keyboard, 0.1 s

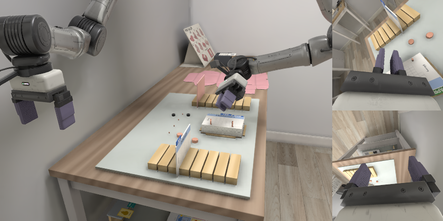R -269 219 492, 0 100 0, -94 0 34, 94. L 171 322 765, -47 46 -75, -46 60 65, 18. Base. Camera 1224, -2 40 92, 100 6 0

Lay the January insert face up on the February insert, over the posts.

L> a13 r4 s10 i3 q3 j1
